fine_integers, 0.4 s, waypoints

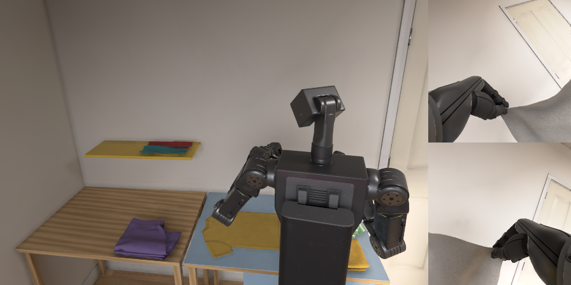R 491 -45 1280, 65 37 -67, 74 -10 66, 0, tips 12 32 106, 16 43 106, 3 44 107, -10 38 102, -23 40 92. L 523 187 1281, 61 -29 -73, -74 10 -66, 0, tips 12 -34 105, 20 -39 104, 4 -39 106, -10 -38 102, -23 -40 92. Base. Camera -915 0 1906, 87 33 -36, 33 -94 -5
49066,-4497,128000,18472,19307,11475,0,1157,3166,10615,1597,4316,10561,342,4394,10735,-1037,3823,10220,-2346,3968,9196,52319,18656,128064,-16691,20768,-9388,0,1167,-3426,10501,2019,-3898,10447,366,-3872,10580,-1031,-3769,10237,-2342,-4016,9151,0,0,0

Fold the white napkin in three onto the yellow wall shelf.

49039,-4305,128067,18454,19311,11440,0,1426,5359,9862,1652,3222,10183,381,3640,10365,-1034,3854,10218,-2335,4000,9194,52203,18805,128029,-16704,20758,-9426,0,1428,-5143,9844,1621,-3203,10178,379,-3359,10370,-1031,-3762,10237,-2335,-4013,9152,-166,4042,134
